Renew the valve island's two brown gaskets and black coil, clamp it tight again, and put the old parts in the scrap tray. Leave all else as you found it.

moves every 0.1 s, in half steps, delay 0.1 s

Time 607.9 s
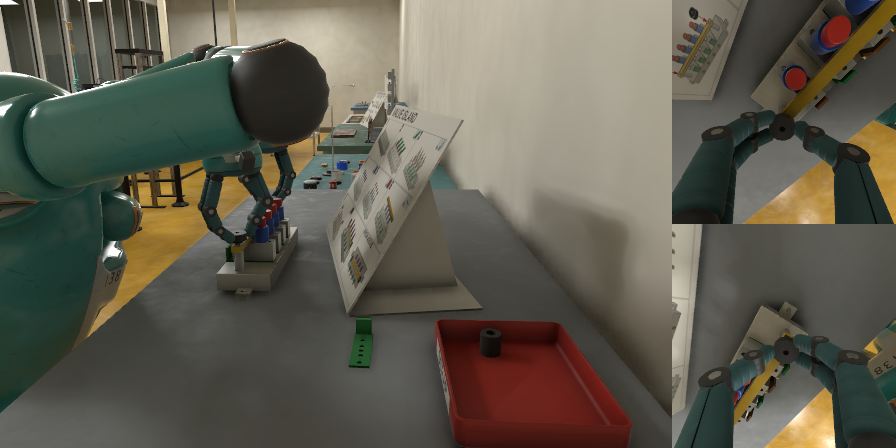C516 R460558443500600500419500441020t500481645i512518646m488519647e486505374 L464557503500600500422500437019t500518645i512483647m488482647e425493565

R499498502498382499500 L500502500500382500500
R497500500500382500500e503520505 L500500500500382500500
R498500499500390500500 L500500500499390502500
R498500499500432500500 L501500498500432500500
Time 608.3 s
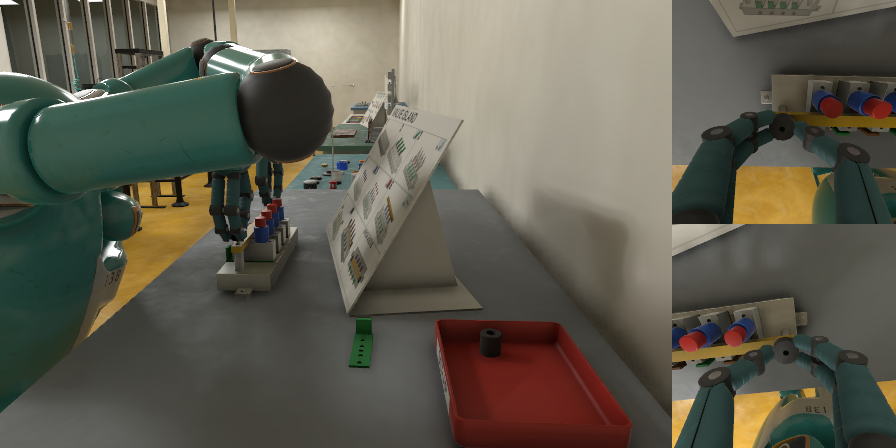C516 R459557444500600500493500400020t500481645i512518646m488519647e487509375 L464556502500600500499500400019t500518645i512483647m488482647e424490564

R498502499500476500500m500486495 L500502500500476500500
R500500500 L500500500500496500500
hold
R500498500500500500500 L500498500
R500492500 L500490500
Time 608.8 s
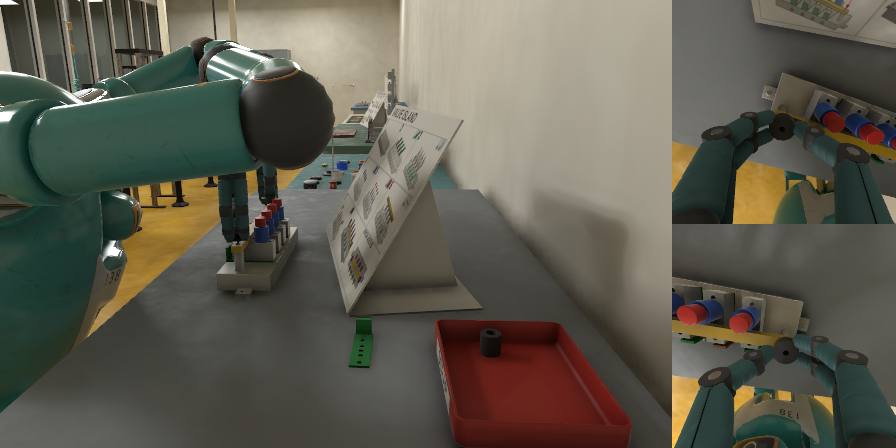C516 R459558444500600500514500401020t500481645i512518646m488519647e487511375 L464557502500600500520500402019t500518645i512483647m488482647e424489564

R500484497 L502482501t500485494i500512495
R504478488500504500500 L510478510500504500500
R513480474500508500500 L520482523500510500500
R524502447500510500500 L541502545500514500500
